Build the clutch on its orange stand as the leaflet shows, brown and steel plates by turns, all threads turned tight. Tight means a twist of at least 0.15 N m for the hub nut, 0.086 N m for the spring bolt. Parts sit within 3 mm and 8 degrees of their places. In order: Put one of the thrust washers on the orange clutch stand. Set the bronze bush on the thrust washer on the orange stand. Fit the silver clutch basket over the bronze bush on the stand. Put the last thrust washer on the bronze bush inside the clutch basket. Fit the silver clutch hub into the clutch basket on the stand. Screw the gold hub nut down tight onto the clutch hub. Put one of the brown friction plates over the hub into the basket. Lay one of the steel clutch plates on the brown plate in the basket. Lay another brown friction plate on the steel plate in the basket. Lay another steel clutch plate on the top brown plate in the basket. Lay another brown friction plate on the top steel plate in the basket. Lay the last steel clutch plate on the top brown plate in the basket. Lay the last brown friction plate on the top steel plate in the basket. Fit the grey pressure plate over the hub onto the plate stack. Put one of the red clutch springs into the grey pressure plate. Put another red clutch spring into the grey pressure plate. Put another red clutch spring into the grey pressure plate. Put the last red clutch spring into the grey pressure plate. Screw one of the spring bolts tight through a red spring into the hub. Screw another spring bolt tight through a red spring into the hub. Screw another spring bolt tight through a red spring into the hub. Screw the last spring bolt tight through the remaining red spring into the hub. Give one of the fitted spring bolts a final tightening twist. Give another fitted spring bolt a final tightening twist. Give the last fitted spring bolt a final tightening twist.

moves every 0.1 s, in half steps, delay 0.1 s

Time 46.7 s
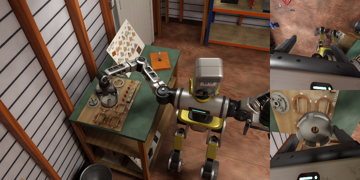C548 R420834527500600500600500501105e477796568 L615766406500600500405500531110e661738460

B462498559
L504500502 B461498561
B464498557
B470499547
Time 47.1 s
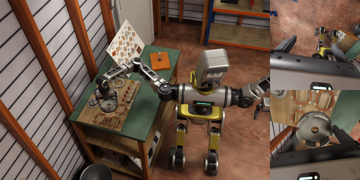C548 R421834516500600500598500519105e469796566 L635766433500600500401500514110e671739493

B480499532
L498502497 B492499513
R500496500 B500500498
B502500488
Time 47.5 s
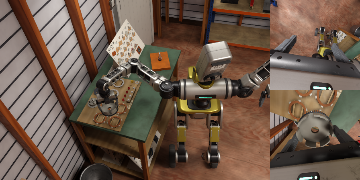C548 R422834511500600500596500527105e467796566 L641766445500600500400500506110e672739504

L502500499 B501500480
B500500472
R499496503 B499500464
B499500457
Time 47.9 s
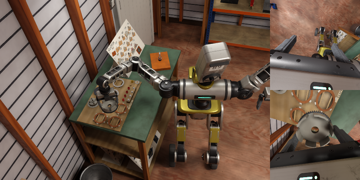C548 R422834522500600500598500520105e471796574 L635766440500600500401500513110e670739495

L500500500 B500500450
B500500443
R500496500 B500500437
R501496502 B500500433
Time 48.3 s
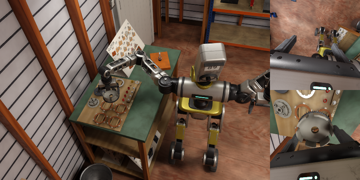C548 R424834547500600500600500503105e482796591 L622766431500600500404500529110e664738479

B500500429
B500500425
B500500422
L500500500 B500500420
